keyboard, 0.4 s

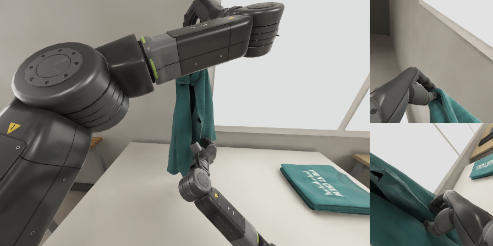R 59 309 472, -34 9 94, 94 -3 34, 29, tips 15 25 124, 21 68 125, 4 69 125, -12 68 122, -28 70 109. L 35 -83 481, -46 35 82, 17 94 -30, 0, tips 15 -38 125, 21 -52 126, 4 -54 126, -13 -47 122, -28 -49 109. Base. Head 5 24. Camera 1457, 0 42 91, 100 0 0

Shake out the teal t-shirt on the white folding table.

R> w1 x10 thumb 0 4 0 index 0 -7 0 middle 0 -6 0 ring 0 -7 0 little 0 -7 0 L> x1
